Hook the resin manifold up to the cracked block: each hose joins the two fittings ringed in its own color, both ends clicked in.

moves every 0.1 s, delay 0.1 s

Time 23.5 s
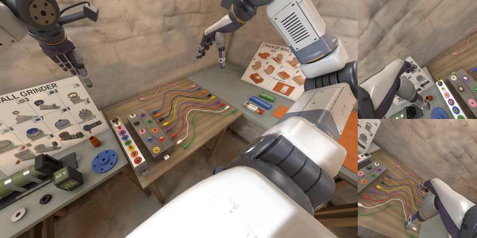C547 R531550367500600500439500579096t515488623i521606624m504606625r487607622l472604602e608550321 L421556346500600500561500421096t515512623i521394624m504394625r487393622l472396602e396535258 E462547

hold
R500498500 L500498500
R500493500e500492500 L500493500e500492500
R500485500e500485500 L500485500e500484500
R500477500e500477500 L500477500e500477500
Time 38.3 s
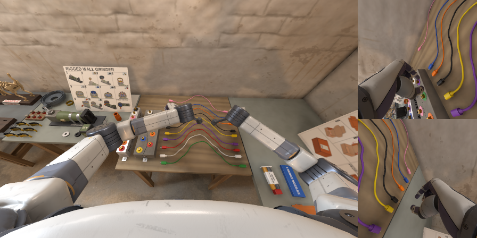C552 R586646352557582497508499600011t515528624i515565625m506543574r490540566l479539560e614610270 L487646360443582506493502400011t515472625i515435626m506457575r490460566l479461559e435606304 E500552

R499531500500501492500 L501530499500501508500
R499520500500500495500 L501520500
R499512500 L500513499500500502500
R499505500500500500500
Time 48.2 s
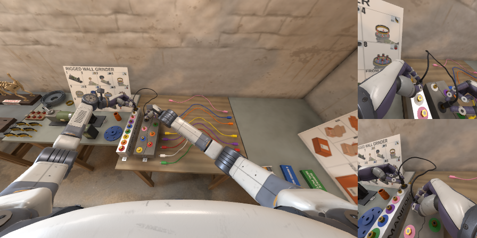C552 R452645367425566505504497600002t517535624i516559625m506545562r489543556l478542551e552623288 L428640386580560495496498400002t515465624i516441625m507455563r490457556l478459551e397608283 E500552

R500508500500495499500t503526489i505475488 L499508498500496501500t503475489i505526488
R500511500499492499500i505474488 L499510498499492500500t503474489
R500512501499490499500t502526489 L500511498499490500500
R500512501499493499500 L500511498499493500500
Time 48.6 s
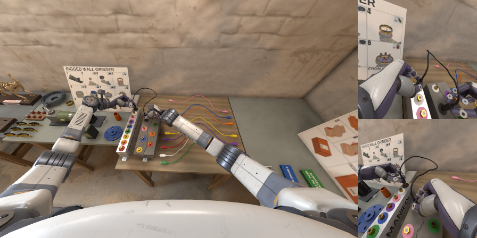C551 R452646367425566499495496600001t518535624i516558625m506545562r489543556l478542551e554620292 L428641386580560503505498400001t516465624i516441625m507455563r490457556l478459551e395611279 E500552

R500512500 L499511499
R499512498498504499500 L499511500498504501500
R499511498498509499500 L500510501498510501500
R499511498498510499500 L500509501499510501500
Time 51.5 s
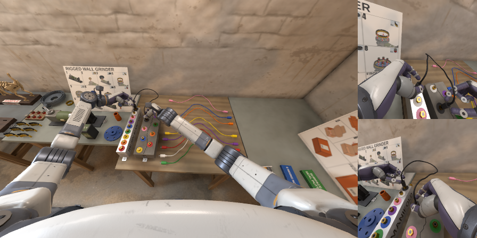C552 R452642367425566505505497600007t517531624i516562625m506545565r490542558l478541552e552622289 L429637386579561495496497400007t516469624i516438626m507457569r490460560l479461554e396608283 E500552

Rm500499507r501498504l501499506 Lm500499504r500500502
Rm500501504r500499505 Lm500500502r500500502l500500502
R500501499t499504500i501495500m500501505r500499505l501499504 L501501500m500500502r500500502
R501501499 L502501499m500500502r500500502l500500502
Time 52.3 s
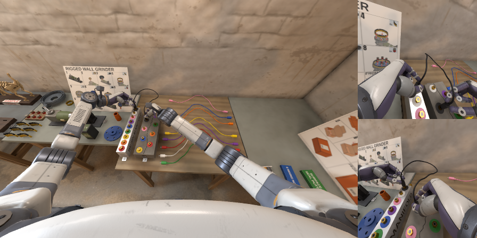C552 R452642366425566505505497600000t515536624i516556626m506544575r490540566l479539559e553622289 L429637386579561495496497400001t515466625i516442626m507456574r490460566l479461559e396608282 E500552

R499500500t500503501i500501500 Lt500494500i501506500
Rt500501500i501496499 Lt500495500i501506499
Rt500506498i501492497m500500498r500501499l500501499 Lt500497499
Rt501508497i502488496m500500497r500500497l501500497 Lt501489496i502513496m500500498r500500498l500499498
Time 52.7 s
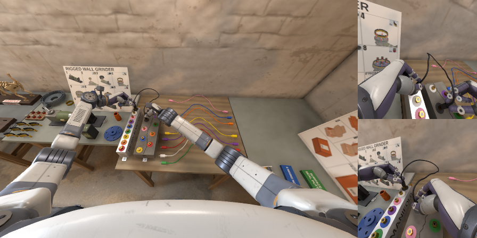C552 R452642366425566505505497600000t515536624i516555626m506544574r490540565l479539559e552622289 L429637386579561495496497400000t515464625i516445626m507456574r490459566l479461560e396608282 E500552

Rt501510496i502488496m500500497 Lt501486495i502515495m500500497r500500497l501500497
Rt501510497m500500497r500500497l501500497 Lm500500497
Rm500500497r500500497l501500497 Lm500500497r500500497l501499497
Rm500500497 Lm500500497r500500497l501500497
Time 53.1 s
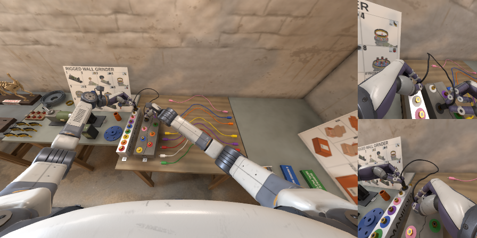C552 R452642366425566505505497600000t516536624i517554626m506544570r490540561l479539555e552622289 L429637386579561495496497400000t515463625i516446626m507456570r490459562l479460556e396608282 E500552

R500501500m500500497r500500497l500500498 Lm500500497
R499502500 Lm500500497r500500497l500500498
R499504500m500500497r500501497l500500498 L499502500
R500508500 L498503500m500500497r500499497l500500498
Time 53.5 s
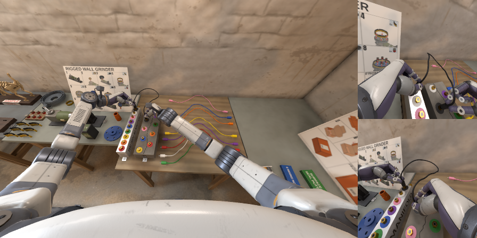C552 R452643367425566506505497600000t516536624i517554626m507544566r490540558l479539553e552622289 L429637386579561495496498400000t515463625i516446626m507456567r490460559l479460554e396608283 E500552

R501511500m500500497l500501498 L497505500
R501513501 L497508500m500500497r500499498l500499498
R501515501m500501498r499501499 L498511501
L498514501
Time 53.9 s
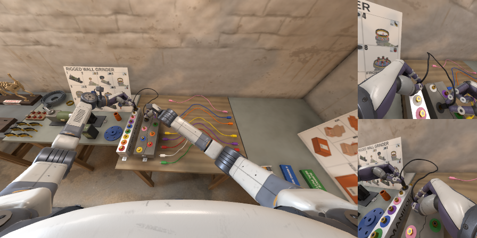C551 R451643367424565506504496600000t517536624i517554626m507544564r490541557l479540552e552623289 L428638387580560496496499400000t516464625i516447626m507456564r490459557l479459552e396608284 E500552

R501515501m500501499r500501499l500501499 L499515501t500486496m500499498r499499499l500499499
L498515501
L499515501
Rr500502499l500501500 L498515501
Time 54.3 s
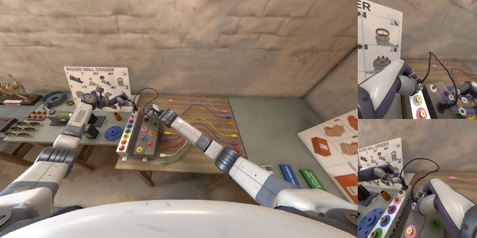C551 R451643367424565506504495600000t517536624i517554626m507545563r490542556l478541551e551623289 L428638387580560496496499400000t517464625i517447626m507455562r490458556l478459551e396608285 E500552

hold
hold
hold
R499515504 L498517501
R499516504 L498518501
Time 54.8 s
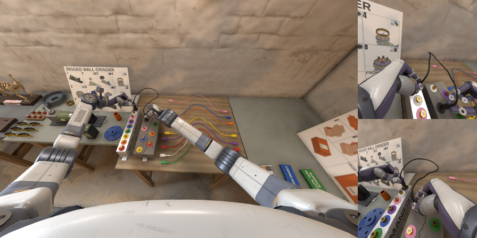C551 R451643368424565506505495600000t517536624i517554626m507545563r490543555l478542551e551623289 L428638387580560496496499400000t517464625i517447626m507455562r490458556l478459551e397608285 E500552

R500518504 L498519501
R500519504 L498519501
R500520504 L498519501
R500520503
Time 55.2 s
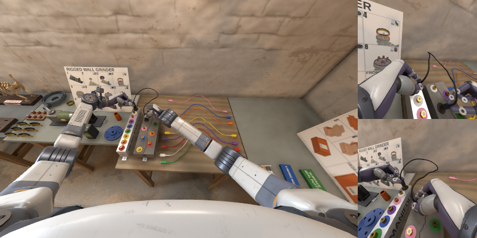C551 R451644368424564507504495600000t518536624i518554626m507545563r490543555l478542551e551623290 L428639388580560497496500400000t518464625i517447626m507455562r490458556l478459551e397608286 E500552

hold
hold
hold
hold
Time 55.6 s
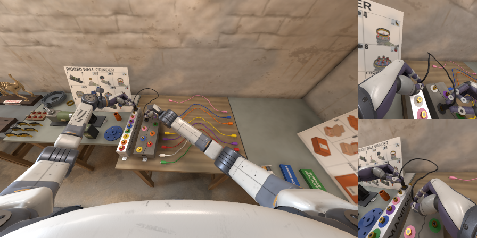C551 R451645368424565506505495600000t519536624i517554626m507545563r490543555l478542551e551623289 L428639388580560497496500400000t518464625i517447626m507455562r490458556l478459551e397608285 E500552

hold
hold
R499517502 L498520500
R499518502 L498522500
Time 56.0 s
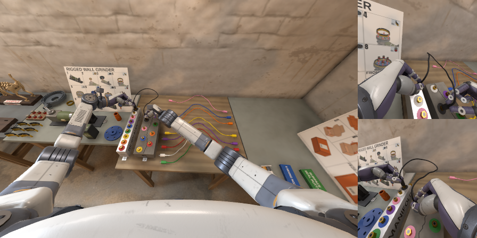C551 R451645368424565507505495600000t519536624i517554626m507545563r490543555l478542551e551623290 L428639388580560497496500400000t518464625i517447626m507455562r490458556l478459551e397608285 E500552

R499519503 L498523500
L498523500
hold
hold
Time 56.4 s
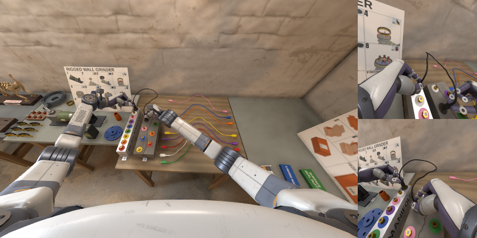C551 R451645369424564507505495600000t519536624i517554626m507545563r490543555l478542551e551623290 L427640388580560497496500400000t518464625i517447626m507455562r490458556l478459551e397608286 E500552

hold
hold
hold
hold
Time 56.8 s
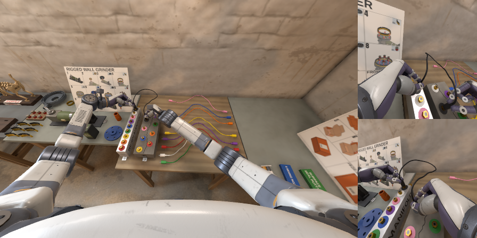C551 R451645369424564507505495600000t519536624i517554626m507545563r490543555l478542551e551623290 L427640388580560497496500400000t518464625i517447626m507455562r490458556l478459551e397608286 E500552

hold
hold
hold
hold
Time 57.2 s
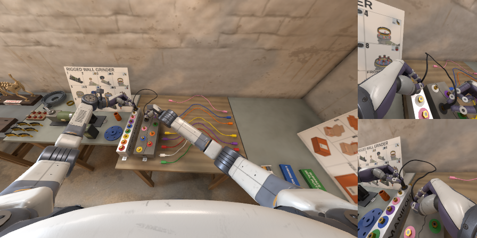C551 R451645369424564507505495600000t519536624i517554626m507545563r490543555l478542551e551623290 L427640388580560497496500400000t518464625i517447626m507455562r490458556l478459551e397608286 E500552

Rt497512496i501487495 L500515499t498484495i502515495r500499500
R498517501t497514495i501485494 L500510500t498482494i503517494
R498513501 L501505500i503518493
R499509501 L501501501
R500505501 L502499501
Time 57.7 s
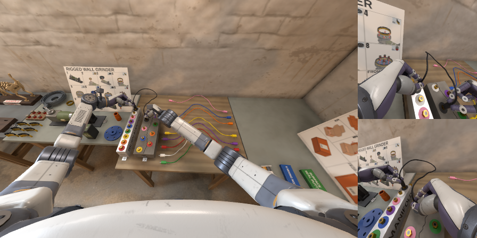C551 R451645368424565506505496600000t518536624i516553625m507545563r490543555l478542551e551623289 L427640387579561496496498400000t519463625i523447626m507455562r490457556l478459551e397608284 E500552

R499502500 L501498501
R499501500 Lt498487495i495511495m500501503r500501502l500501501
R499501500t499515495 L499500500t498498498i494498499m500502507r500503504l501501503
R500501500t499510497i501492497m500500502r499499502l500499501 L499500500t498505499i494488500m500501507r500502508l501502507
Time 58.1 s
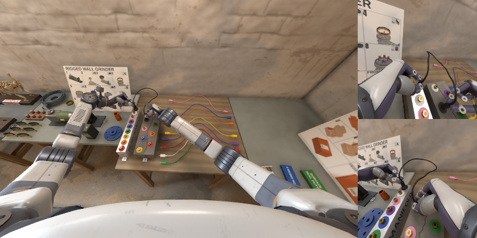C552 R452644367425566506505497600000t517536624i516553625m507545563r490543555l478542551e551622288 L428639386579561495496497400000t516465625i520448626m507456564r490458557l478459551e397608283 E500552

R502500500t499500499i500502499m500497504r500498506l501498505 L497500500t499507499i497488499m500500506l501501505
R508495500t498494500i499510500m500499509r500499506l501498507 L491495501t499507499i497488499m499500506r500500505
R516488499500500499500t498493500i499511500r500498508l501498506 L485487502t500503500i498495500m500500502l500500502
R525478496500500497500t499493500m500500506r500499505l500499504e525496506 L482473502500500502500i499499500m500500502r500500502e487484502
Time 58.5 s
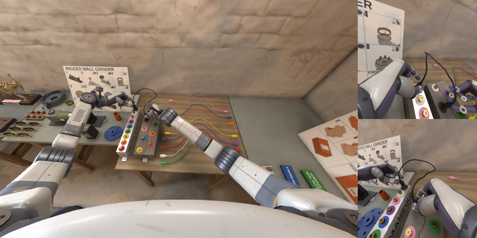C552 R455642367426567506505497600005t515532624i516561625m507543571r490541562l479539557e555623288 L425637386579561495496497400011t515471624i515434625m506457573r490460565l479461557e396606284 E500552

R530472493500499495500t500497500m500500502l500500502 L484462501500500505500m500500502l500500502
R534471489500499490500i500501500m500500502r500500502 L489454500503500511500
R536475484499500486500r500500501 L497455498505500516500
R539478481499500483500i500499500 L504458496507499518500
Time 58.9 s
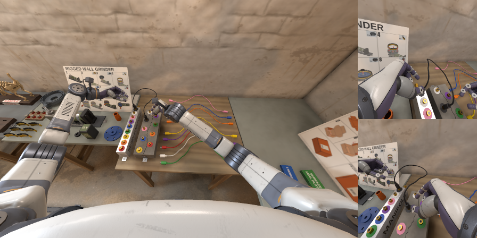C552 R466633364432573505504497600010t515529624i515565625m507543574r490540566l478539559e566620291 L420623387573568496496499400010t515471624i515435625m506457574r490459566l479461559e388599283 E500552

R543482479499500482500 L508462494509498518500
R546484478499500483500e533486506 L514467491509498517500
R549486477499500483500 L517471488509498517500
R551489476499499484500 L522478484509498516500
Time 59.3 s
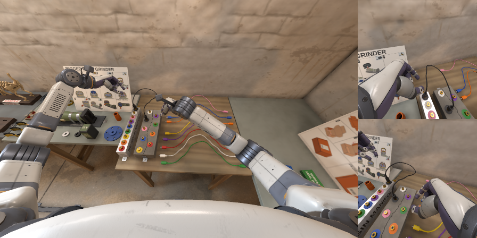C552 R484626355451587505504497600010t515529624i515564625m507544574r490540566l478539559e579615293 L423609384554584507497510401010t515471624i515435625m506457575r490459566l479461559e382594278 E500552

R551493476499499485500 L525486481508498515500
R552496475499500485500 L529492476508497515500
R552498475499500484500e536487492 L532497472508497515500
R552500475499500484500e537485490 L535500469508497515500
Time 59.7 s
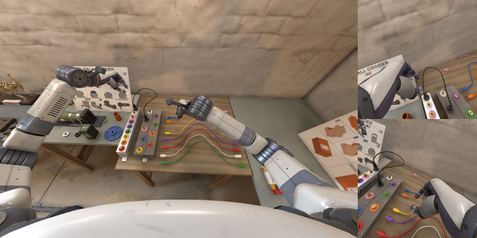C552 R508623344472596504503497600010t515529624i515564625m507544574r490540566l478539559e593611290 L434603375531593521498523403010t515471624i515435625m506457575r490459566l479461559e378593274 E500552

R552501476499500484500e536485488 L535501468508496515500
R552502476499500484500e536486485 L536500468508495515500
R552503476499500485500 L536501467508495515500
R552506476499500485500 L536500466507495515500
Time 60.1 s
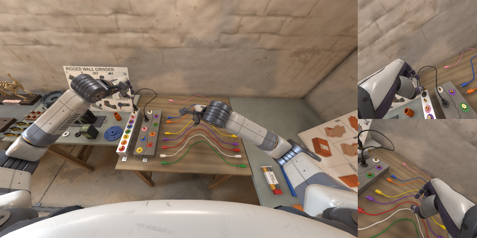C552 R529624334493600504503496600010t515529624i515564625m507544574r490540566l478539559e607605284 L447603363511594533498533406010t515471624i515435625m506457575r490459566l479461559e381597274 E500552

R551509476499500485500 L535501464506494515500
R550512476499500485500 L534499463504494514500
R549515477499500485500 L534501463502494514500
R549519477499500485500e531480469 L535503462500494515500e543512533
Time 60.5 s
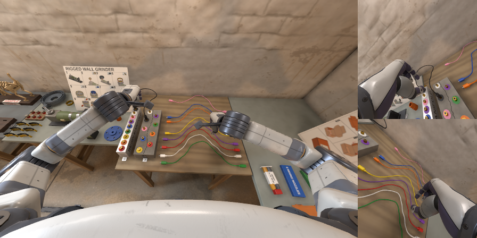C552 R550628325513599503502497600010t515529624i515564625m507544574r490540566l478539559e621599273 L460603348490591539499539408010t515471624i515435625m506457575r490459566l479461559e392604282 E500552

R546520479499500485500e528480470 L535505463499495515500e551517531
R534517484499500489500 L530505472499497512500e566546503
R520512490500500492500 L518509481497497508500e572565475
R513509493500500494500 L509513486495496506500e563557465
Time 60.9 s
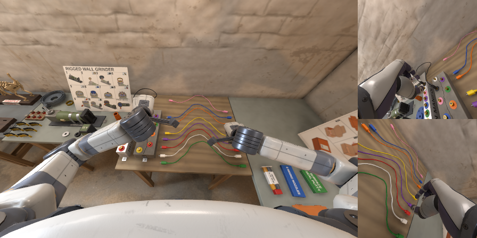C552 R565634318529596502502497600010t515529624i515564625m507544574r490540566l478539559e628593263 L471605336474589538498538408010t515471624i515435625m506457575r490459566l479461559e416619285 E500552

R512508494500500495500 L507513488495497506500e548536471
R512507494499500495500 L509511488497498506500e541525475
R513509494499500494500 L511511486497498506500e537521475
R518514492500500491500 L516522480495497509500e536520470
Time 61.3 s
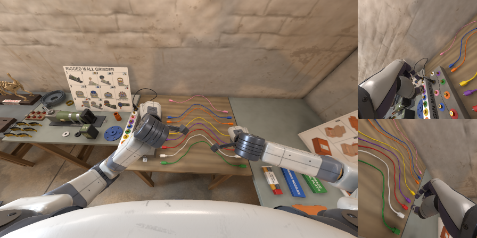C552 R570637315536593501501498600010t515529624i515564625m507544574r490540566l478539559e631592260 L474609330466589532499533406010t515471624i515435625m506457575r490459566l479461559e433632273 E500552

R522519490500501488500 L520535475492496512500e534519463
R521524488500500486500 L520547472491496515500e532519452
R517524490500500485500 L517550475491496516500e529517446
R512526493499500486500 L512554479490497515500e527513443
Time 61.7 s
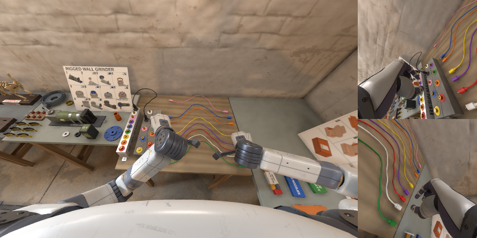C552 R579646311552585501501498600010t515529624i515564625m507544574r490540566l478539559e631593257 L480626320449584520499522402010t515471624i515435625m506457575r490459566l479461559e446639256 E500552

R507526497499500488500 L509557483489498513500e520508449
R503523499500500491500 L504554488489499510500e508504465
R500520500500500493500 L502550491490500507500e500502480
R499515500 L500541493492500503500e496501488
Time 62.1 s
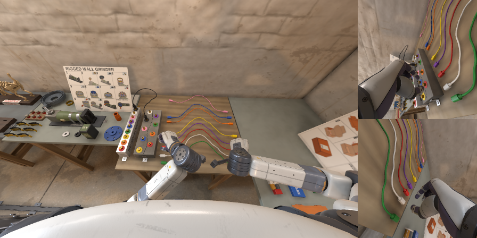C552 R581655310563577501501498600010t515529624i515564625m507544574r490540566l478539559e627599258 L482647314436577507498507400010t515471624i515435625m506457575r490459566l479461559e451641241 E500552

R499511500 L500533494494500500500
R500508500 L500524496
R500506500 L500517497
L500510498500500500500
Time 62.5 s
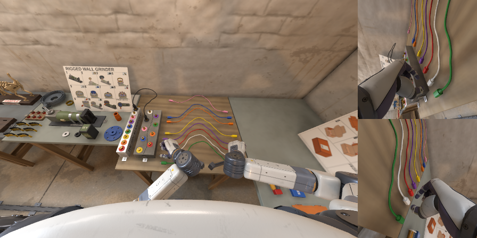C552 R581658310564577501501498600010t515529624i515564625m507544574r490540566l478539559e626601258 L482657312436577503498502400010t515471624i515435625m506457575r490459566l479461559e450641237 E500552

R500501500 L500505499
hold
hold
hold
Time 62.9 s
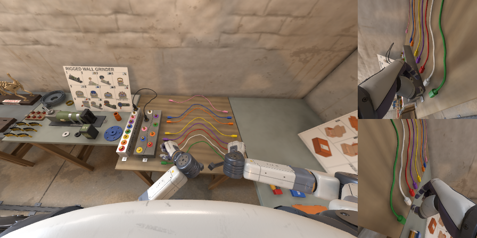C552 R581659310564577501501498600010t515529624i515564625m507544574r490540566l478539559e626601258 L482659311436577502498502400010t515471624i515435625m506457575r490459566l479461559e449641237 E500552

R500502500 L500501500
R500504500 L500504501
R500507500 L500507501
R501508500500499500500 L500509500
R500510500 L500510500
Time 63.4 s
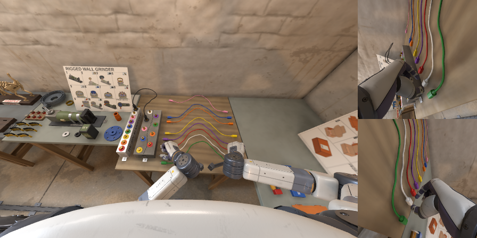C552 R581661310564577501501498600010t515529624i515564625m507544574r490540566l478539559e626602258 L482661312436576502498502400010t515471624i515435625m506457575r490459566l479461559e449642237 E500552

R500511500 L500510500
R500511500 L500510500
R500509500 L500509500
R500506500 L500506500
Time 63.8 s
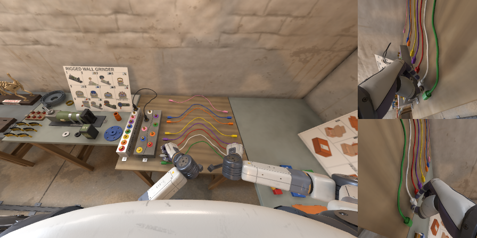C552 R581665310564577501500498600010t515529624i515564625m507544574r490540566l478539559e625603257 L482665312436576502498502400010t515471624i515435625m506457575r490459566l479461559e448642236 E500552

R500503500 L500503500
hold
hold
Rt500504500i500495500 Lt500495500i500504500
hold
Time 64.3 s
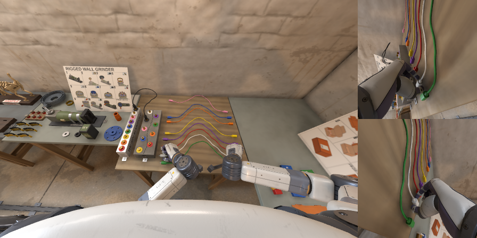C552 R581666310564577501500498600007t515530624i515562626m507544574r490540566l478539559e625603257 L482666312436577502499502400008t515469625i515437625m506457575r490459566l479461559e448642236 E500552

Rt500504500i500495500 Lt500495500i500504500
Rt501504500i501494500 Lt500495500i500505500
Rt501500500i500498500 Lt501495500i501505500
Rt501506498i501493497m500500499r500500499 Lt501497499i501503499
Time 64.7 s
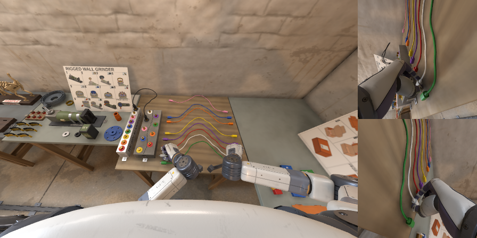C552 R581666310564577501500498600004t515532625i516559626m507544574r490540566l478539559e625603257 L482666312436577502498502400003t514466625i515439626m506457575r490459566l479461559e448642236 E500552

Rt501511496i502488495m500500497r500500497l501500497 Lt501492497i501508497m500500498r500500498l500500499
Rt501510497i502491497 Lt502486495i502512495m500500497r500500497l501500497
Rt501506499i501496499m500500497r500500497 Lt502485495i502513495
Rm500500497r500500497l500500498 Li502513495m500500497r500500497
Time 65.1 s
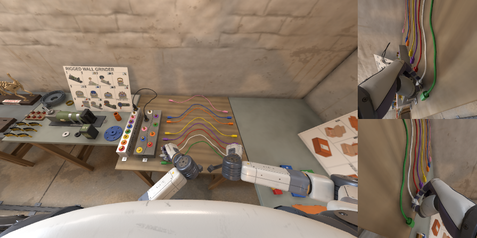C552 R581666310564577501500498600003t515532624i516558625m507544571r490540563l479539556e625603257 L482666312436577502498502400002t515465624i516440625m506457572r490460564l479461557e448642236 E500552

Rm500500497l500500498 Lm500500497r500500497l501500498
Rm500500497r500500497l500500498 Li502513496m500500497l500500498
Lm500500497r500500497l500500498
Rt501507498i501494498m500500497r500501498l500501498 Lt502483494i503515495m500500497l500500498
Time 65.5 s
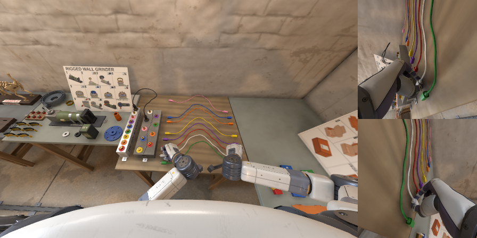C552 R581666310564577501500498600003t515532624i516558625m507544568r490540560l479540554e625603257 L482666312436577502498502400002t515465624i516440625m506456568r490460560l479461554e448642236 E500552

R500498500i501493498m500500497r500501498 L501496500504500500500t502482494i503517494m500500497r500499497l500499498
R500493500t501509498i501492498m500500497 L501491500508500499500t502482493i503517493m500500497l500499498
R500486501500500502500m500501498r500501498l500501499 L500482502512501498500m500500497r500499497
R501479501500500505500m500501498l500501499 L499473506515501496500m500500497r500499498l500499499
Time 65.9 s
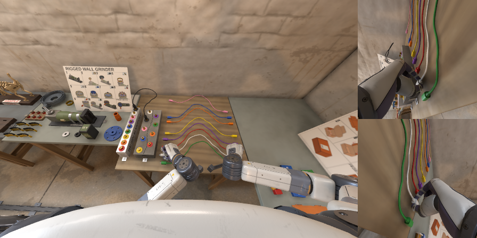C552 R581662310563578501500498600003t515533624i516559626m507545564r490541558l478541552e626602257 L482661313437577512498514401001t515465624i516441625m507456565r490459557l478460552e446642235 E500552

R501474504500500508500i501491497l500501499 L498463513516501492500m500499498l500499499e487500506
R501471508500501511500r499501499 L498456520516502489500e487500511
R499472513500501513500 L496454525516504487500m500499499r499499499e486499514
R496473516500500515500 L495455527515505487500e486499514
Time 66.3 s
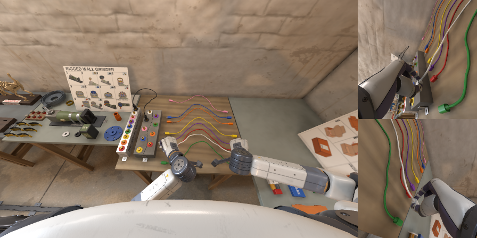C552 R581653313552585501501498600003t515533625i516558626m507545563r490542557l478542552e631594256 L482646320448581529498533406002t515465624i516441625m507455563r490458556l478459551e442642238 E500552

R490475520500500516500 L492455529515506486500e483498516
R485476524501500516500 L490455531514507486500e475495525
R478480530501500516500 L487455531513508486500e467492531
R472482535500500516500 L484454531512508486500e466490530
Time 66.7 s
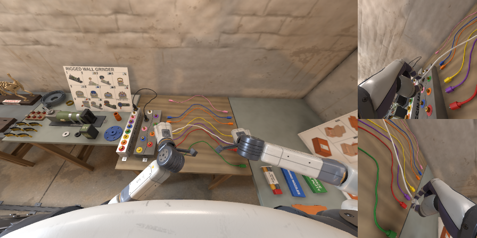C552 R575644323532595502501498600003t515533625i516558626m507545563r490542557l478542552e632589258 L479628333468581549498551414002t515465624i516441625m507455563r489457556l478459551e432640248 E500552

R465485538500500516500 L481456527508509486500e472490524
R461485537500500516500 L479459524504509487500e476490522
R458483534501500515500e478514531 L478466523501509488500
R455480533501500515500e475512533 L478473524499508489500
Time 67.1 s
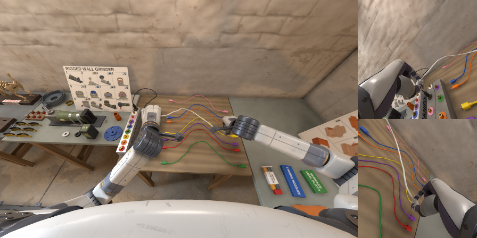C552 R557636339509600502502498600003t515533625i516558626m507545563r490542557l478542552e625595269 L471610344491582557498557418002t515465624i516440625m507455563r489457556l478459551e422636257 E500552

R455479532501500514500e473511533 L478482522496508489500
R454478531500500513500e470511533 L478487520493507489500
R455477531500500513500e469509532 L478493517491507488500t503482494
R455476531500501513500e468506531 L479497515490507488500
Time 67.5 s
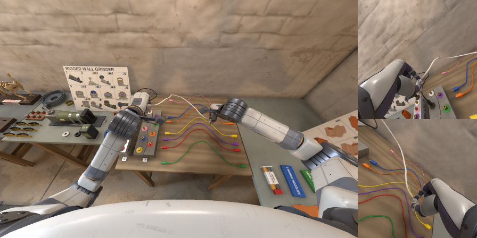C552 R538628351491600501502499600003t515533625i516558626m507545563r490542557l478542552e614599282 L463606352510587549498549413002t515465624i516440625m507455563r489457556l478459551e413630263 E500552

R456478530501501513500 L478500513489506489500
R455477530501500513500 L478499512488506489500
R455478530501500513500 L478500511488505488500
R455477531500500513500 L479500510489505487500
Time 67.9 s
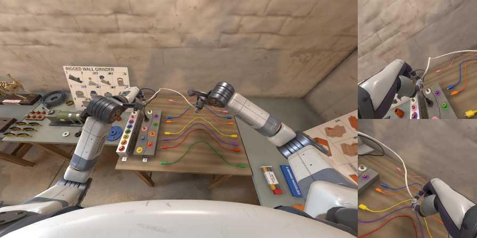C552 R522620362475597502503499600003t515533625i516558626m507545563r490542557l478542552e600600294 L456606356525591535497536407002t515465624i516440625m507455563r489457556l478459551e405625266 E500552

R455478529500500513500t501510497r500501499l500500499 L479500510489505487500
R454477528501500514500t501509497i501492497 L478500510489504487500
R453480526501501514500t501511497i502490497e465497518 L477500511488504487500
R451483524501501515500t501512496i502488496 L476501511488503486500
